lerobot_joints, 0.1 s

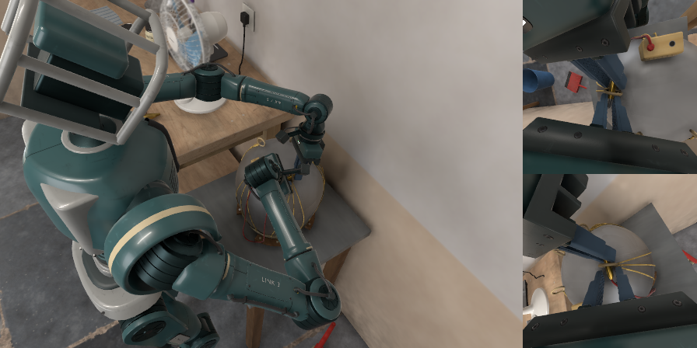R joints 50 35 -68 126 -152 83 96, 444 -52 303, 60 25 -76, -16 -89 -42, 22. L joints 79 -1 -79 58 -90 96 -145, 480 -60 311, -24 -10 -97, 38 91 -19, 10. Torso joints 481. Base. Camera -4 -539 1118, 38 51 -77, 83 -56 4
{"right_j1.pos": 49.8, "right_j2.pos": 34.5, "right_j3.pos": -68.2, "right_j4.pos": 126.1, "right_j5.pos": -152.5, "right_j6.pos": 83.0, "right_j7.pos": 96.1, "right_grip.pos": 20, "left_j1.pos": 78.9, "left_j2.pos": -1.2, "left_j3.pos": -79.4, "left_j4.pos": 58.1, "left_j5.pos": -90.2, "left_j6.pos": 95.8, "left_j7.pos": -144.9, "left_grip.pos": 9, "t1.pos": 480.8, "forward.pos": 0.0, "left.pos": 0.0, "turn_left.pos": 0.0}

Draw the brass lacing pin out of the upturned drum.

{"right_j1.pos": 49.9, "right_j2.pos": 34.6, "right_j3.pos": -68.0, "right_j4.pos": 126.7, "right_j5.pos": -152.3, "right_j6.pos": 83.4, "right_j7.pos": 96.2, "right_grip.pos": 20, "left_j1.pos": 79.1, "left_j2.pos": -1.6, "left_j3.pos": -79.4, "left_j4.pos": 57.2, "left_j5.pos": -90.2, "left_j6.pos": 96.0, "left_j7.pos": -145.3, "left_grip.pos": 0, "t1.pos": 480.8, "forward.pos": -0.3, "left.pos": 0.2, "turn_left.pos": 0.0}
